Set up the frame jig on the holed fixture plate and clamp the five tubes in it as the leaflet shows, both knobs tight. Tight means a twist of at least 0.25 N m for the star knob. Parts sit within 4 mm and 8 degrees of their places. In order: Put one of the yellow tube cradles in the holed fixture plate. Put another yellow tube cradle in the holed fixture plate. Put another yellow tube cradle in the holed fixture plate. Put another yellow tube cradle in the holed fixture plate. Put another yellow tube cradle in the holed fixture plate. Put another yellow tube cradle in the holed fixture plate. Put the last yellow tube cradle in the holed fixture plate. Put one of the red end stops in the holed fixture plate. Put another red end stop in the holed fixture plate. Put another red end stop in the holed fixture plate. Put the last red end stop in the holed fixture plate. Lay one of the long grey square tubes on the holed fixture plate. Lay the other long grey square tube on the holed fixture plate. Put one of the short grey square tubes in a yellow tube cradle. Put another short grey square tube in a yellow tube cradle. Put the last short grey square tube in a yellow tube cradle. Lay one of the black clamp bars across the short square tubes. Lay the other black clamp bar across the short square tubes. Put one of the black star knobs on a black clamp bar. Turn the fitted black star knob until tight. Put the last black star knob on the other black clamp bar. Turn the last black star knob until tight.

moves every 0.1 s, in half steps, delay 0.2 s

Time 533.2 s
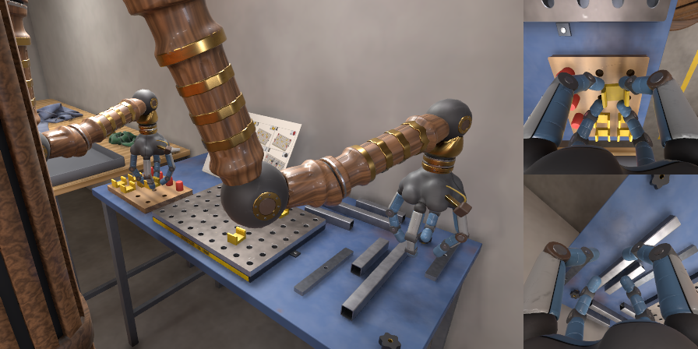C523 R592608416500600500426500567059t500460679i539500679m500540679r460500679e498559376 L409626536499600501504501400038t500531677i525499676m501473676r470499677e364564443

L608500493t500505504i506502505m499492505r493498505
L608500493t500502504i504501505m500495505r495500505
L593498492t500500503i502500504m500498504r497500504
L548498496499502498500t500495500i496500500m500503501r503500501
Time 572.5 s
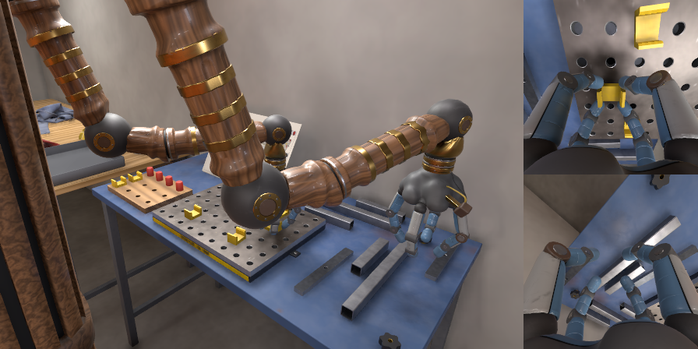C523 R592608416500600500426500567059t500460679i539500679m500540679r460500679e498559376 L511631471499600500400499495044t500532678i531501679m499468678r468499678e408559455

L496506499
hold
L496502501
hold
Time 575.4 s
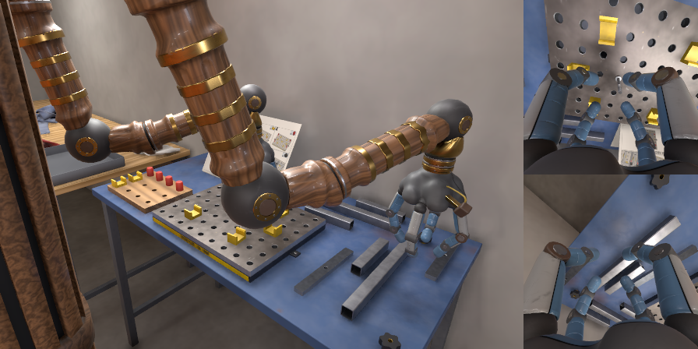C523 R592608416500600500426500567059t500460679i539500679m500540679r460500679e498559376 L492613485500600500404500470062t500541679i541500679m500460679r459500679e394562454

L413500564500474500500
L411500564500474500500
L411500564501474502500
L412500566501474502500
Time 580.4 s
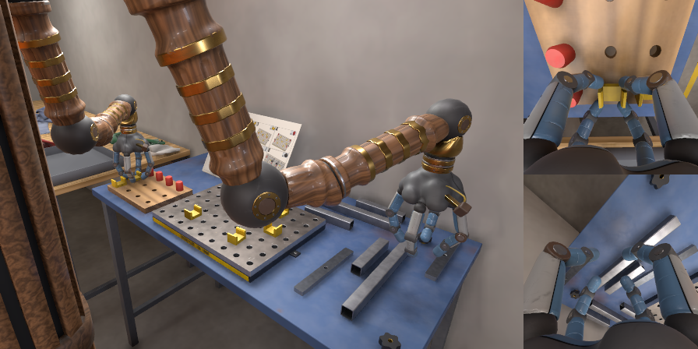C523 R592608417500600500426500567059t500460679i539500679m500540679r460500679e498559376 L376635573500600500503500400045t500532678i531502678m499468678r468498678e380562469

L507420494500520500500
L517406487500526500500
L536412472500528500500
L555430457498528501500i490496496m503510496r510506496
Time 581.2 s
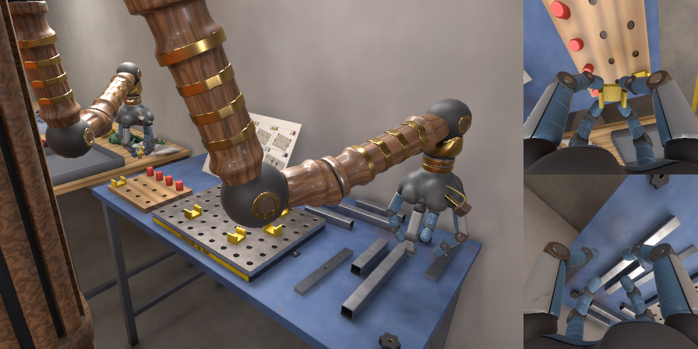C523 R592608416500600500426500567059t500460679i539500679m500540679r460500679e498559376 L388607564500600501472501404045t500532678i531501678m499468678r468499678e379563463

L586500434499530498500
L586500434499530498500
L587502436499528498500i491496496m505510496r511507495
L587500438499528498500
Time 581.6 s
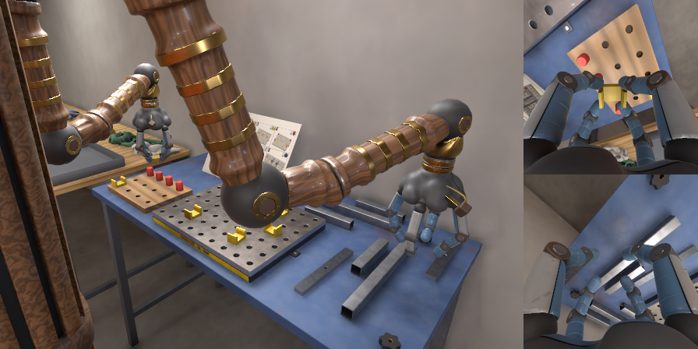C523 R592608416500600500426500567059t500460679i539500679m500540679r460500679e498559376 L408607551500600502451502413045t500532679i531501678m499468678r467499678e374564454

L587500436498530499500
L587498436498530499500
L587498436499530498500
L585498437499530498500
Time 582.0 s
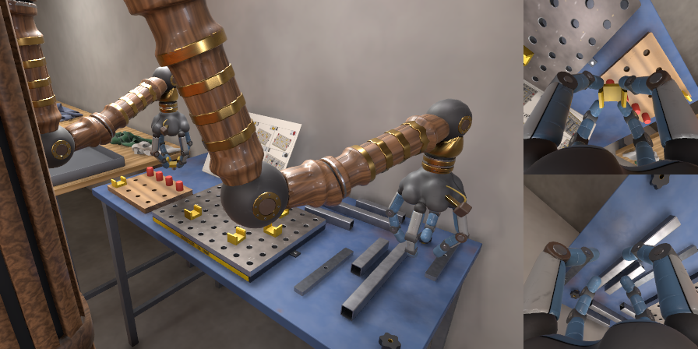C523 R592608416500600500426500567059t500460679i539500679m500540679r460500679e498559376 L427607536500600502432501426045t500532679i531501678m499468678r468499678e373565450

L585498437498528499500
L585498439498528499500i491495496m505510496
L585498439498530501500
L585498437498530501500
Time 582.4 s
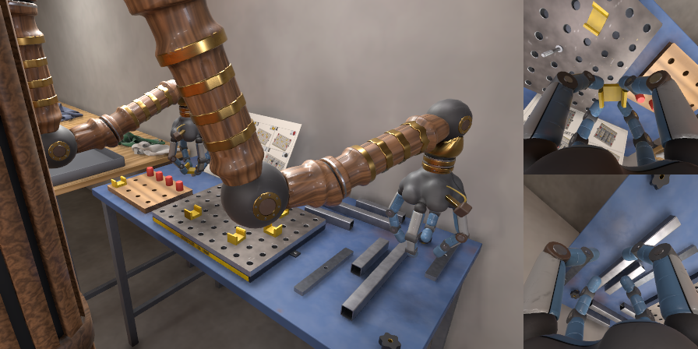C523 R592608416500600500426500567059t500460679i539500679m500540679r460500679e498559376 L447607522500600502418501443045t500532679i531501678m499468678r468499678e375564450

L585498437498528499500
L583502439498528501500
L577520445500530500500
L566542450499530498500
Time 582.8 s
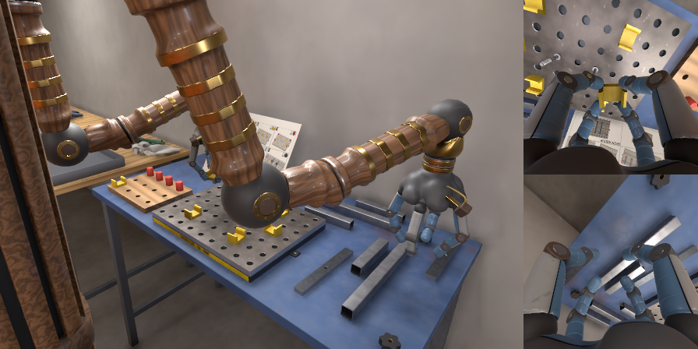C523 R592608416500600500426500567059t500460679i539500679m500540679r460500679e498559376 L469608507500600500406500466045t500532679i531501678m499468678r468499678e385564454

L543564466499526498500
L523574484499524498500
L506564492499520496500i491494496m506510496
L498544499499512496500
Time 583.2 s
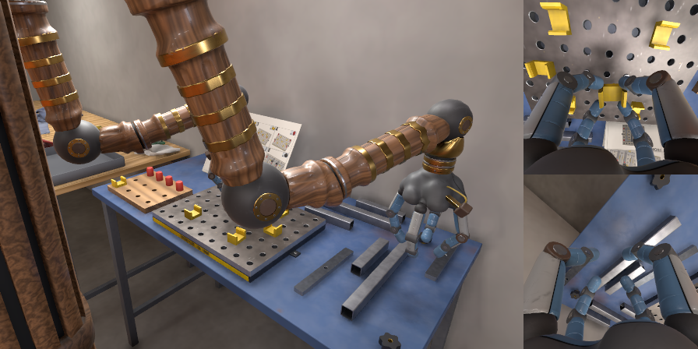C523 R592608416500600500426500567059t500460679i539500679m500540679r460500679e498559376 L482617498499600501401499485045t500532679i531501678m499468678r468499678e389563455

L496522501
L496504501
hold
hold
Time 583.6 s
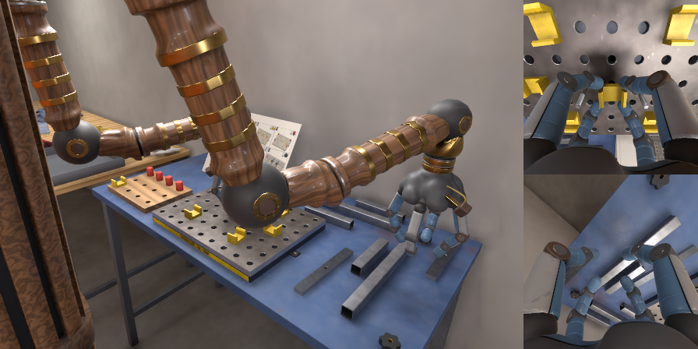C523 R592608416500600500426500567059t500460679i539500679m500540679r460500679e498559376 L484628497499600500400499495045t500532679i531501678m499468678r468499678e388563454

hold
hold
L496498501500502500500
hold
hold
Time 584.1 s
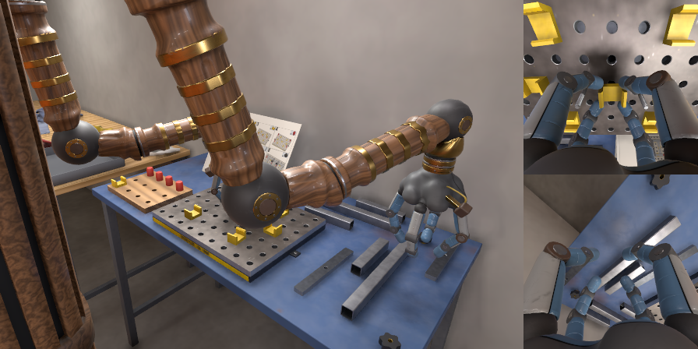C523 R592608416500600500426500567059t500460679i539500679m500540679r460500679e498559376 L483628497500600500400500495045t500532679i531501678m499468678r468499678e388563454

Lt499491496m507510496
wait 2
L497502497502500501500
L498508494503500503500
L499508496
L498508501
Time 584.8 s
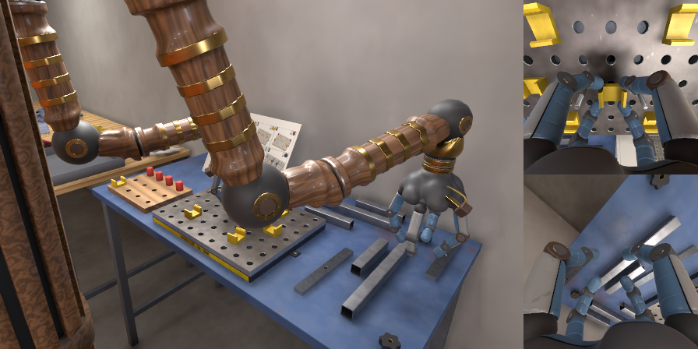C523 R592608416500600500426500567059t500460679i539500679m500540679r460500679e498559376 L483628497499600501400499496045t500532678i531501678m500467678r468499678e388563454

L498510501
L496514499
L496516499
L498514499
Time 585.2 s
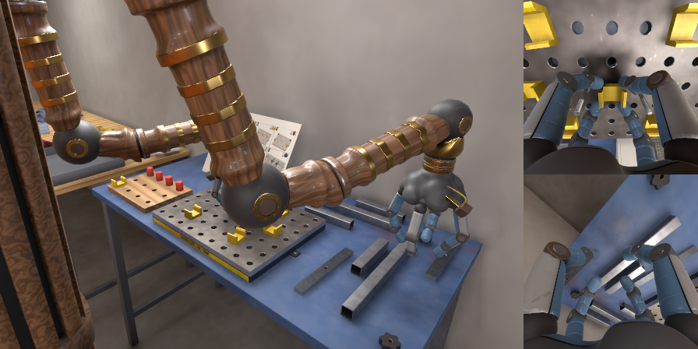C523 R592608416500600500426500567059t500460679i539500679m500540679r460500679e498559376 L483631496498600501400498496045t500532678i531501678m500467678r468499678e389563454

L498506501
hold
hold
L496502499t499493497i493496497m504508497r508504497
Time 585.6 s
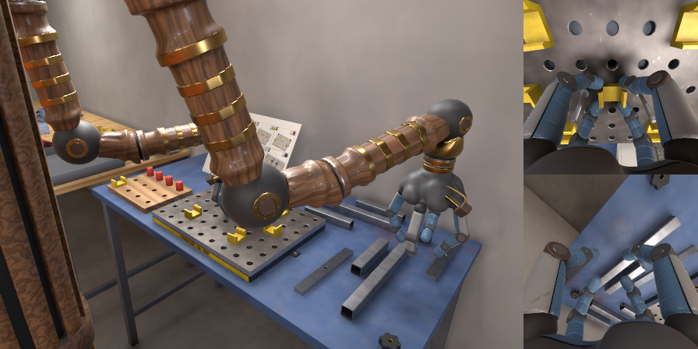C523 R592608416500600500426500567059t500460679i539500679m500540679r460500679e498559376 L483634496498600501400498496045t500532678i531501678m500468678r468499678e389563454

Lt500498499i498498499m502503499r503502499
L498500499t500501500i501500500m500499500r499500500
Lt500501500i501500500m500499500
Lt500502500i502499500m501498500r498501500
Lt500502500i503499500m501497500r498501500
Lt500506500i507499500m501494500r494501500
L496500501t500506500i508499501m501492501r493502500
Lt500504500i508499501m501492501r495501500
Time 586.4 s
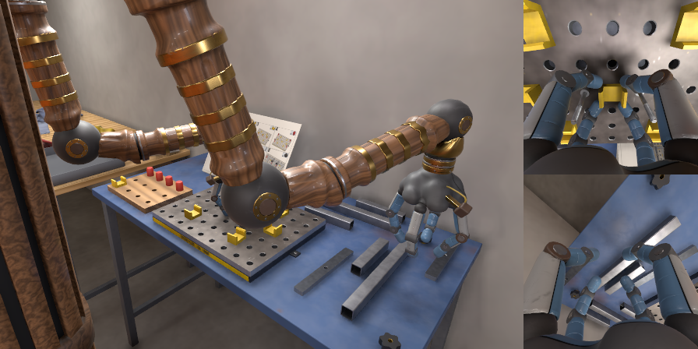C523 R592608416500600500426500567059t500460679i539500679m500540679r460500679e498559376 L483634496498600501400498496051t500535679i534501678m499465678r465499678e388563454

Li507499501m500493501r499501500
Lm500494501
Li504500501
L498496499
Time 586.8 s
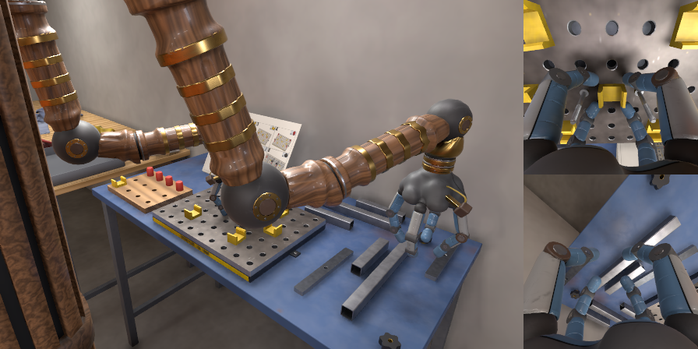C523 R592608416500600500426500567059t500460679i539500679m500540679r460500679e498559376 L483634496498600501400498496062t500540679i541500678m500459678r460500678e388563454

L498484499m500498501
L498470501i499500501m500502501
L498458501500498500500i497500500m500504500r500500501
L494448502500494500500
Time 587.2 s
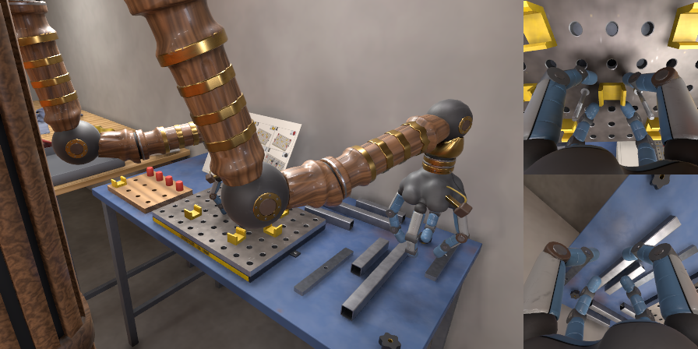C523 R592608416500600500426500567059t500460679i539500679m500540679r460500679e498559376 L483631496498600501400498496066t500540679i544500679m500455679r460500678e388563454

L485434506500486500500
L469428516500476500500
L443444529500472500500
L420466541500470500500i499500500
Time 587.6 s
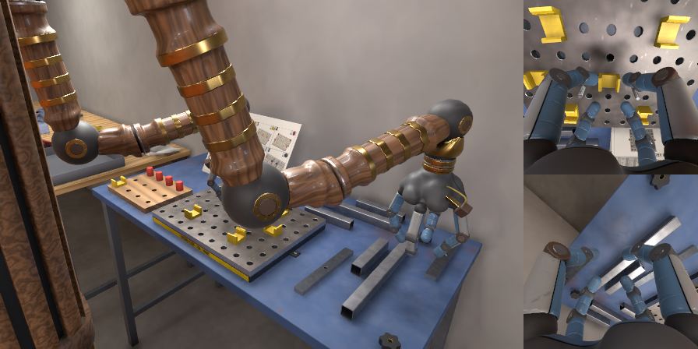C523 R592608416500600500426500567059t500460679i539500679m500540679r460500679e498559376 L481619497499600501401499488062t500540679i541500679m500459679r460500679e388563454

L407486549500470500500
L406496551500470500500
L405500549500468500500
L405502549500468500500e463500491
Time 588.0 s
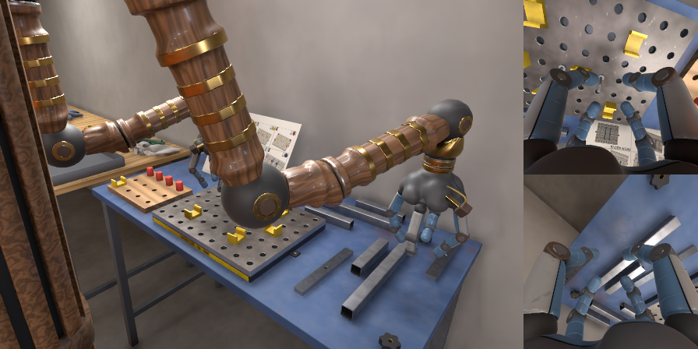C523 R592608416500600500426500567059t500460679i539500679m500540679r460500679e498559376 L464612507499600501406500466062t500540679i540500679m500459679r460500679e380564451

L405502549501470502500
L407500549501470502500
L405500549500470500500
L405500549500470500500
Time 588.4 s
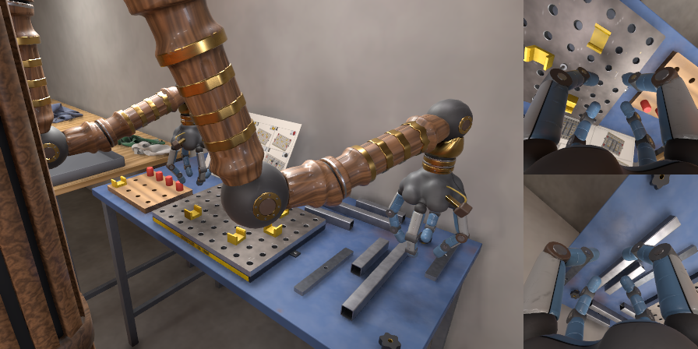C523 R592608416500600500426500567059t500460679i539500679m500540679r460500679e498559376 L444612518499600501417500444062t500540679i540500679m500459679r460500679e371564448

L405500549500470500500
L407500549501470502500
L407500549502470501500
L407498549502470499500
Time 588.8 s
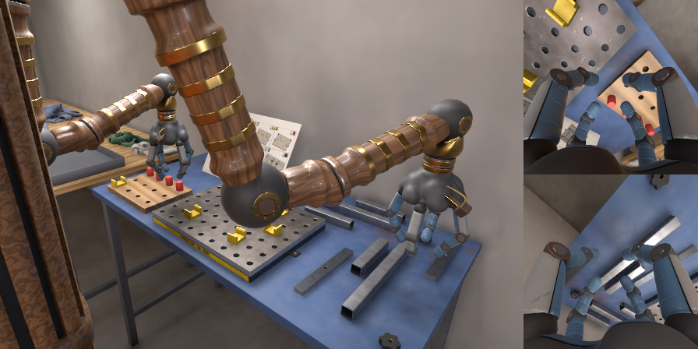C523 R592608416500600500426500567059t500460679i539500679m500540679r460500679e498559376 L423612529500600500432500426062t500540679i540500679m500459679r460500679e366564445

L407498549500468500500
L407500549501468502500
L407500549501470502500
L407498549500470500500
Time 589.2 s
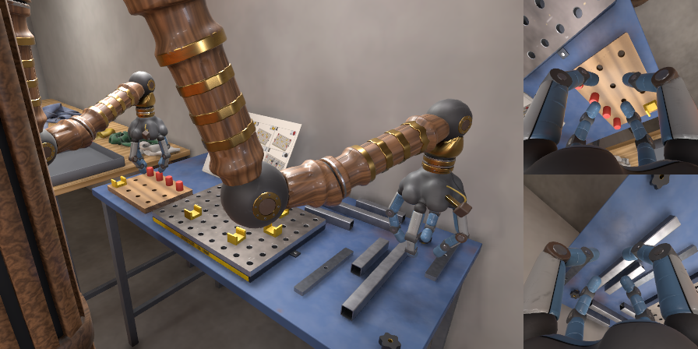C523 R592608416500600500426500567059t500460679i539500679m500540679r460500679e498559376 L403612540500600500452500412062t500540679i540500679m500459679r460500679e365564445

L407498549502470499500
L407502547502470501500
L409508546501470502500
L414518545501470502500
